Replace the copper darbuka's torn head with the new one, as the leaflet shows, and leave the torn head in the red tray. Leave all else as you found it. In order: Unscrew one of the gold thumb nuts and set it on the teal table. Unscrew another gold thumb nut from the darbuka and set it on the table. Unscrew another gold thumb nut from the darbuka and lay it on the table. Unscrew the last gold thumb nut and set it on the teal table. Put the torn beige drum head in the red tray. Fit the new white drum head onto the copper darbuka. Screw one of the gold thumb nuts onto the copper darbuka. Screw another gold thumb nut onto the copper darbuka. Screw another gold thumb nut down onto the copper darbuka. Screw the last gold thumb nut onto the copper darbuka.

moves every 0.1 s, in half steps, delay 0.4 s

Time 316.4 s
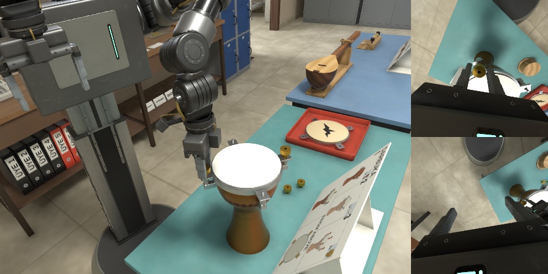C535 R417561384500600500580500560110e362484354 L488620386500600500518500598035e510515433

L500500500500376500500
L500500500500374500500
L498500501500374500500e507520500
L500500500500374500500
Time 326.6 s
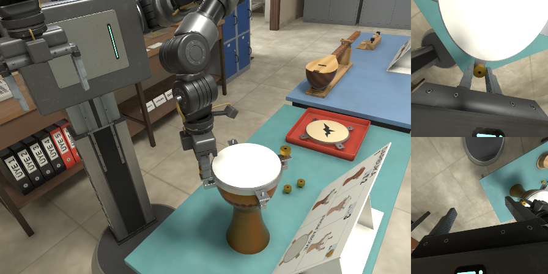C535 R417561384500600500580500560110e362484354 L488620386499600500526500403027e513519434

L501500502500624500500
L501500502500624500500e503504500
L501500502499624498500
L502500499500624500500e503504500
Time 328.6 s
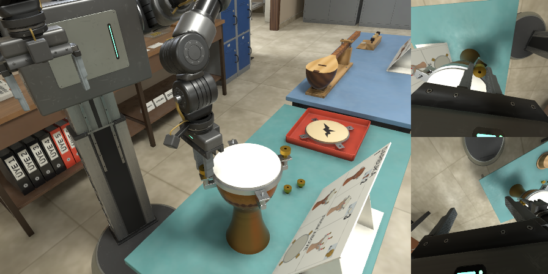C535 R417561384500600500580500560110e362484354 L488620386500600500442500581027e510515433

L500500500500534500500
L500500500500534500500
L500500500500524500500
hold
hold
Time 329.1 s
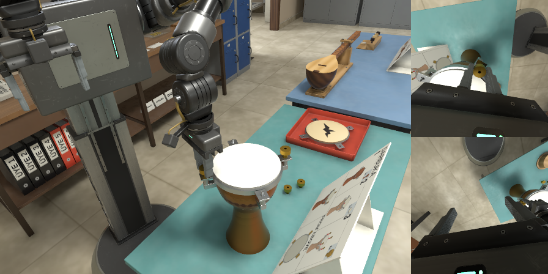C535 R417561384500600500580500561110e362484354 L488620386500600500448500586027e511516433

L500500500500502500518
hold
hold
hold
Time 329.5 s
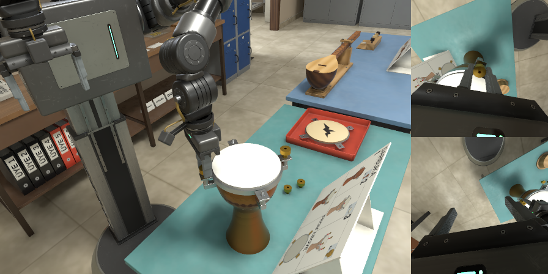C535 R417561384500600500580500560110e362484354 L488620386500600500462500592027e511516433

L500496500
L500478500
L501458502
L509442506500492500500
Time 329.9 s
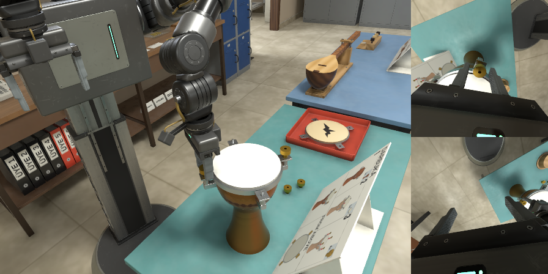C535 R417561384500600500580500560110e362484354 L488620386500600500463500593045e510516433

L521438515500482500500
L547452533500460500500
L572476551500440500500
L593494566500424500500
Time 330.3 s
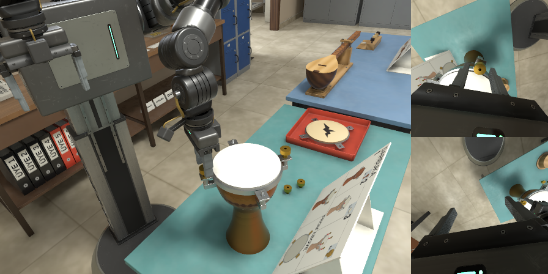C535 R418561384500600500580500560110e362484354 L488616386500600500463500593045e510513434

L604500570500416500500
L606502573500412500500
L603502573500410500500
L602510571500408500500e561536587
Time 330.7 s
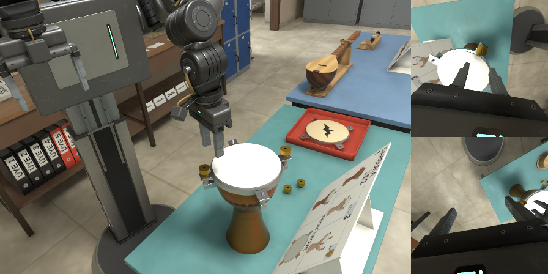C535 R417561384501600500580500560110e362484354 L494607391500600500446500584045e517507443

L601522570500406500500
L596538566503404500500
L591548562502404499500
L580562555500404500500
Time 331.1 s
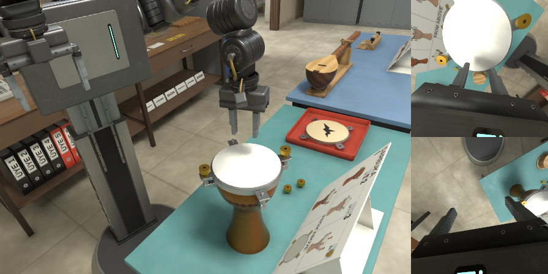C535 R418561384500600500580500560110e362484354 L518607406500600499405500532045e531511461

L572574551499404498500
L564586547502404499500e522562533
L561598542502404499500e518568524
L553606535500408500500e513576515
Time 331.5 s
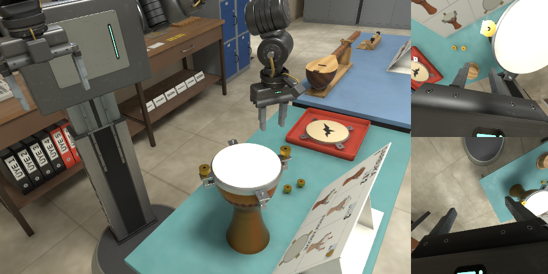C535 R418561384500600500580500560110e362484354 L535612418499600500403499474045e541520476

L545614531499410498500e509578508
L541616529499410498500e506580505
L541618529499410498500
L540618528499412498500
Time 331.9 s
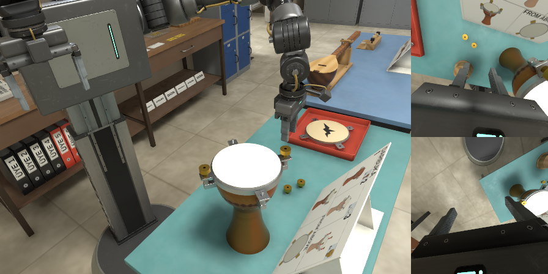C535 R417561384500600500580500560110e362483354 L551631429499600500449500414045e546533483

L538616524499420498500
L529612519499438498500
L518602511499458498500
L508580504499478498500
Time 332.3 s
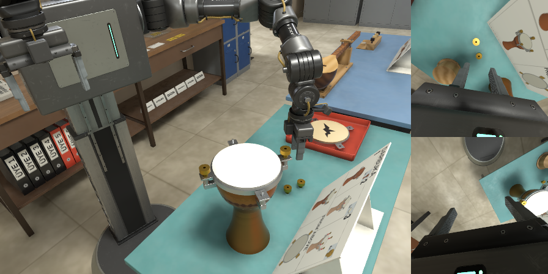C535 R417561384500600500580500560110e362483354 L560654436499600500510500401045e547550484

L502556499
L499528496
L498510497
hold
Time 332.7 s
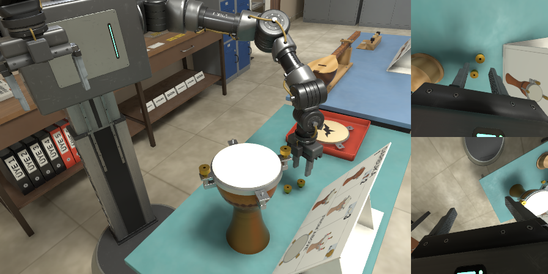C535 R418561384500600500580500560110e362483354 L566675440500600500551500414045e544568482

hold
hold
L502512499500522500500
L502524499500540500500
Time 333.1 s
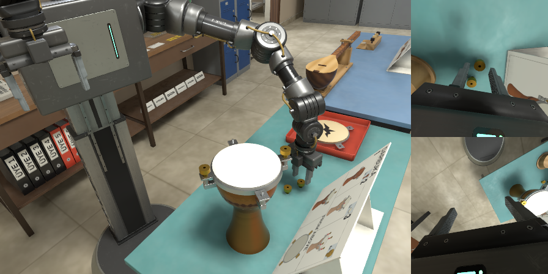C535 R418561384500600500580500560110e362483354 L567685440500600500556500417045e542574479

L500532500500534500500
L502530499500514500476
L501520502
hold
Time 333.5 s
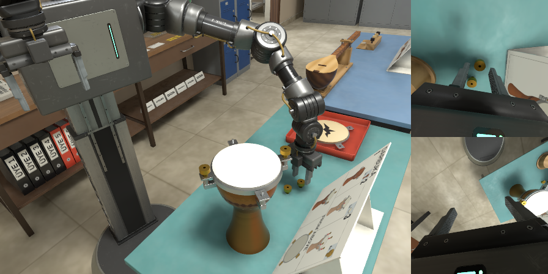C535 R418561384500600500580500560110e362483354 L567685440500600500552500415045e542574479

hold
hold
hold
L500476500
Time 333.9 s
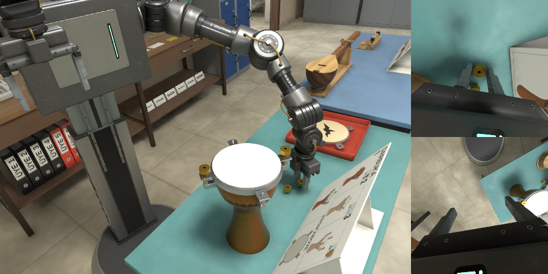C535 R418561384500600500580500560110e362483354 L567691440500600500539500408027e539578476

L500450500e520454517
L496414498500496500500e530430527
L488394497501490502500e527418537
L472378489500476500500e527420540
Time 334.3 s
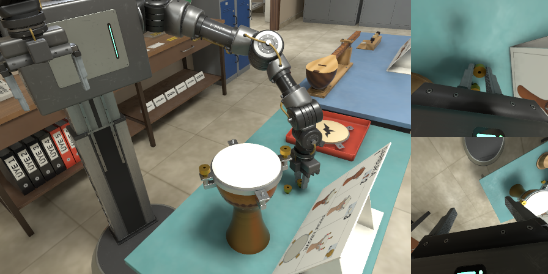C535 R418561384500600500580500560110e362483354 L567691440500600500539500408026e539578476

L454376484501462502500e518424539
L443378480501452502500e513434531
L438380476501446502500e507440522
Re499502498 L435382476501444502500e504442512
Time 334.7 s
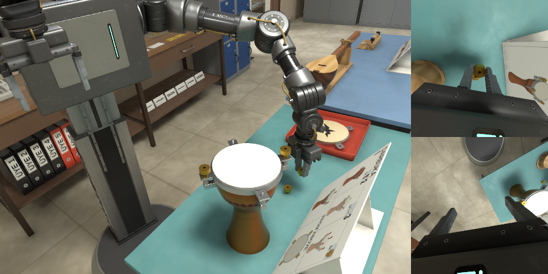C535 R418561384500600500580500560110e362484354 L566673440500600500543500410026e545566481

L432380475501444502500e501438502
L432382475501444502500e496420488
L431384474501444502500e490406480
L425386473501442502500e484398475
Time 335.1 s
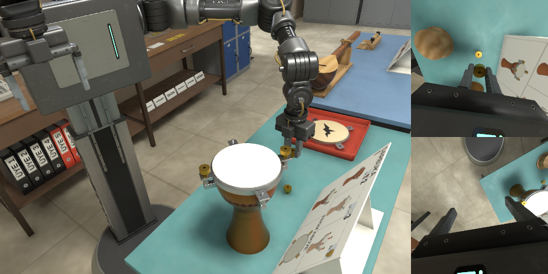C535 R418561384500600500580500560110e362484354 L554649436501600500571499430026e548552488

L419392470501440502500e477402469
L413408470501442502500e473416460
L411426466501446502500e472434456
L419456470501456502500e473450453
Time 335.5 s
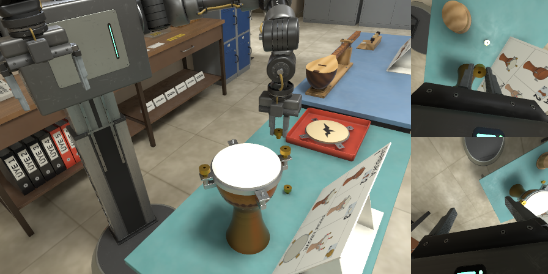C535 R418561384500600500580500560110e362484354 L541625431501600500592499462026e547537487

L428480473501464502500e476464453
L428496473500468503500e478484449
L428506473500468503500e479496448
L446518480500476500500
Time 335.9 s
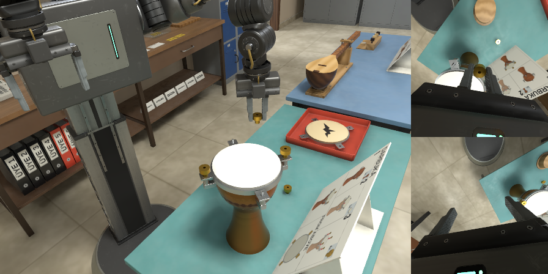C535 R417561384500600500580500560110e362484354 L524608425501600500600499500026e542520480

L470526490500488500500
L489520496
L497510500
hold
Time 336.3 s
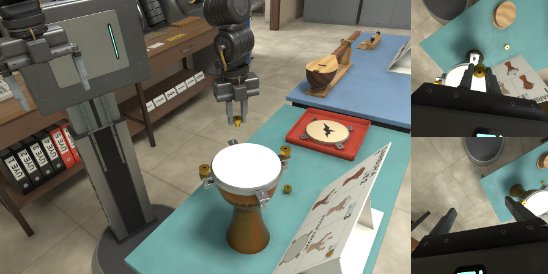C535 R418561384500600500580500560110e362484354 L510608420500600500597500522026e537515470

hold
hold
L500500500
L502506499
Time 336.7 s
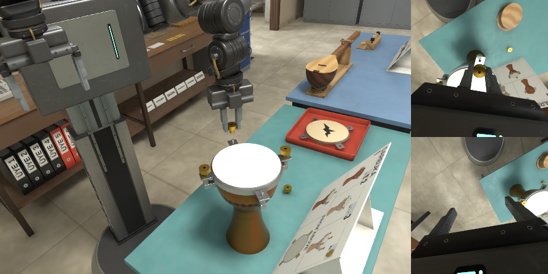C535 R418561384500600500580500560110e362484354 L507611419500600500597500525026e537517466

L503510500
L503512500
L500512500
L499512498
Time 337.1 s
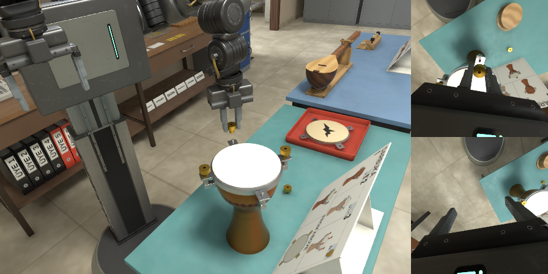C535 R417561384500600500580500560110e362484354 L507611419500600500597500525026e537517466

L497512500
L500512500
L501512502
L501512502
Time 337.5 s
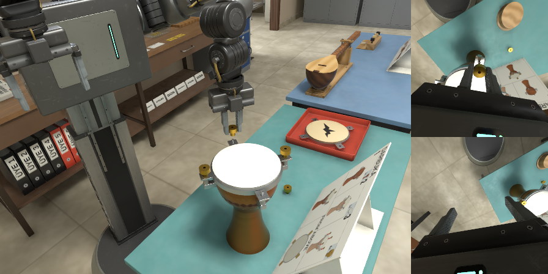C535 R418561384500600500580500560110e362484354 L508614419500600500597500525026e537519466

L500512500
L498512501
L498512501
L500510500
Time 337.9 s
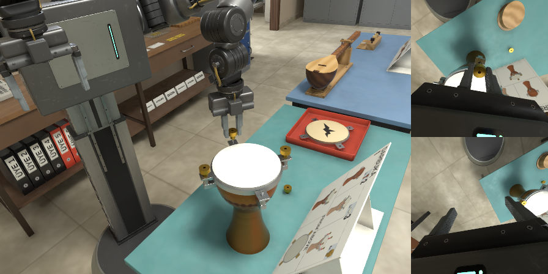C535 R418561384500600500580500560110e362484354 L508616419500600500597500525026e537521465

hold
L500500500
hold
hold
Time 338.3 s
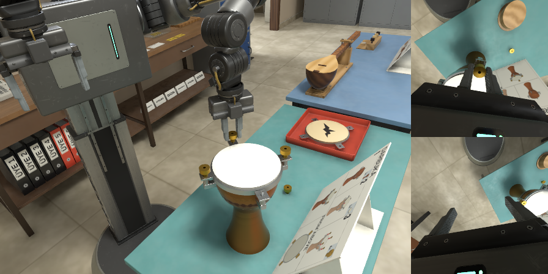C535 R417561384500600500580500560110e362484354 L508619419500600500597500525026e538523465

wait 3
L500500500500548500500
L500500500500598500500
L500500500500624500500e495488496
L500500500500624500500
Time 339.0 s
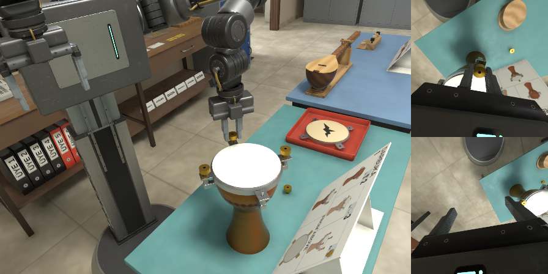C535 R417561384500600500580500560110e362484354 L508619419500600500597500525026e538523465

L500500500500626500500
L500500500500626500500e495490496
L500500500500626500500
L500500500500626500500e492484496
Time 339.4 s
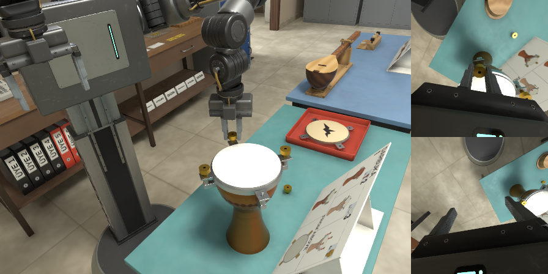C535 R417561384500600500580500560110e362484354 L508619419500600500596500472026e537523464

L500500500500628500500
L500500500500626500500
L500500500500626500500e496490498
L502500499500626500500
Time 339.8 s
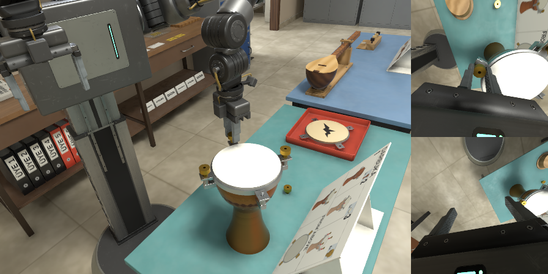C535 R417561384500600500580500560110e362484354 L508619419500600500540500408025e536520464

L502500499500628500500
L502500499500624500500e504506502
L502500499500626500500
L502500499500626500500
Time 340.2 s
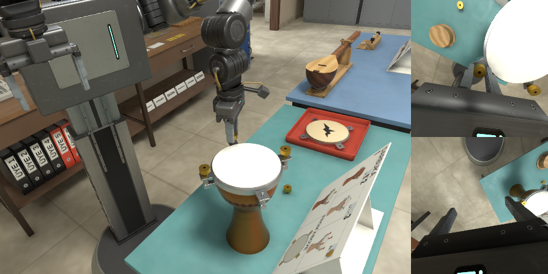C535 R418561384500600500580500561110e362484354 L508619419500600500454500411025e535518463

L499500498500626500500
L499500498500626500500
L499500498500626500500e504506502
L499500498500626500500
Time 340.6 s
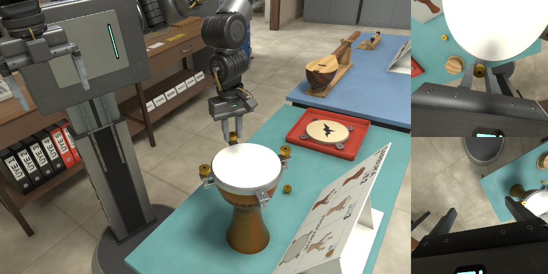C535 R417561384500600500580500560110e362484354 L508619419500600500402500480025e535518463

L502500499500626500500
L499500498500626500500
L499500498500626500500e493486498
L499500498500620500510
